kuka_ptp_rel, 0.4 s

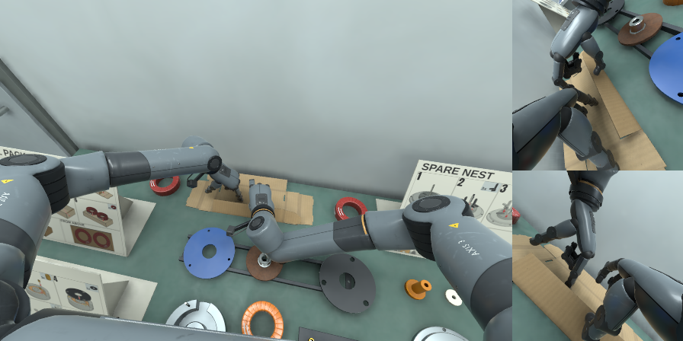R joints 54 25 -108 87 -17 -69 122, 523 49 46, 42 4 -91, 90 12 42, 37, tips 19 10 115, 27 84 117, 6 44 75, -13 40 67. L joints 52 50 -78 86 86 -45 -48, 545 164 29, 4 24 -97, -6 97 23, 72, tips 17 13 122, 29 -108 123, 6 -44 75, -13 -40 67. Torso joints 820. Base. Head 6 52. Camera 121 8 718, 61 6 -79, 10 -99 0

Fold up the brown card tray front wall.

R: PTP_REL {A1 0.86, A2 1.84, A3 0.01, A4 3.83, A5 2.01, A6 0.24, A7 -1.91}
R: GRIP(36.6)
R: SET_thumb({thumb_x -1.7, thumb_y -2.0, thumb_z 0.7})
L: PTP_REL {A1 -0.27, A2 0.72, A3 -0.15, A4 1.24, A5 -0.62, A6 0.29, A7 0.72}
L: GRIP(69.0)
L: SET_index({index_x -0.6, index_y 2.8, index_z 1.0})
SET_base({forward 0.0, left 0.0, turn_left -0.04})
